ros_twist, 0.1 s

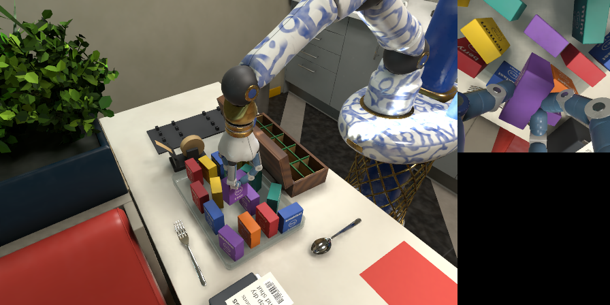R 637 15 169, 4 -2 -100, -14 99 -2, 22, tips 0 -29 146, 9 11 142, -9 11 142. Base. Camera 884 426 674, -36 -66 -66, -86 51 -4

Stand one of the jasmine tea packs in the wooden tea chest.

twist: {linear: {x: -0.069, y: -0.088, z: 0.206}, angular: {x: -0.35, y: -0.58, z: -0.32}}
gripper: {position: 0.009}
thumb: {thumb_x: 0.000, thumb_y: -0.024, thumb_z: 0.012}
index: {index_x: 0.027, index_y: 0.016, index_z: 0.015}
middle: {middle_x: -0.036, middle_y: 0.016, middle_z: 0.014}
cmd_vel: {linear: {x: 0.000, y: 0.000}, angular: {z: 0.00}}
